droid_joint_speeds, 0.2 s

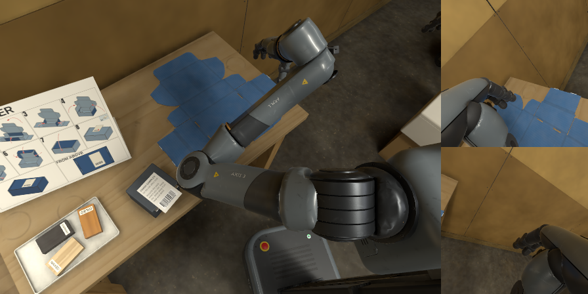R joints -48 101 61 140 80 -65 54, 458 -291 1191, 0 0 -100, 100 0 0, 96, tips 17 -13 122, 29 106 123, 6 107 125, -18 107 121. L joints 30 48 -27 136 34 -102 56, 509 157 1111, 0 0 -100, -100 0 0, 96, tips 17 13 122, 29 -106 123, 6 -107 125, -18 -107 121. Torso joints 731. Base. Camera -1 452 1694, 45 -15 -88, -21 -98 5

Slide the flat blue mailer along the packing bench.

[0.00, -0.02, 0.01, 0.01, 0.00, -0.01, -0.01, 0.00, 0.000, 0.000, 0.000, 0.000, 0.000, 0.000, 0.000, 0.000, 0.000, 0.000, 0.000, 0.000, 0.00, 0.00, 0.00, 0.01, 0.00, -0.01, 0.01, 0.00, 0.000, 0.000, 0.000, 0.000, 0.000, 0.000, 0.000, 0.000, 0.000, 0.000, 0.000, 0.000, 0.000, 0.000, 0.000, 0.59]
